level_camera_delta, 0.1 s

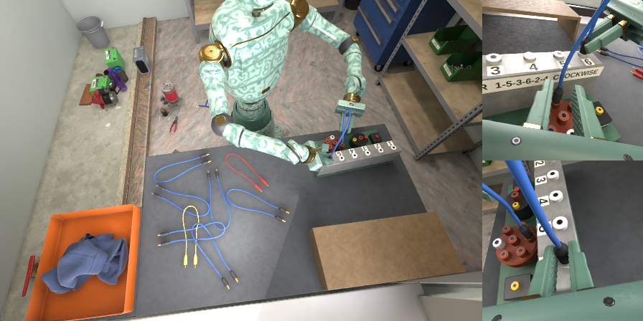R 296 895 450, 79 59 15, 19 0 -98, 14. L 384 889 585, -29 29 -91, -95 0 30, 22. Base. Camera 1028, -6 89 45, 100 7 0

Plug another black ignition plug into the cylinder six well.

R500501499500500500515 L500501500 B500500500
